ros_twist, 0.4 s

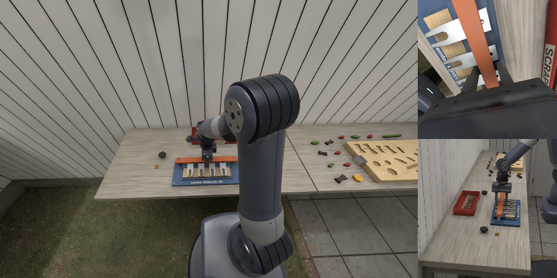R 422 146 59, 0 0 -100, 100 0 0, 43. Base. Camera 19 151 673, 66 -3 -75, -4 -100 0

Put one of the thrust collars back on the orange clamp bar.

twist: {linear: {x: 0.001, y: -0.023, z: 0.042}, angular: {x: -0.01, y: 0.00, z: -0.06}}
gripper: {position: 0.044}
cmd_vel: {linear: {x: 0.000, y: 0.000}, angular: {z: 0.000}}
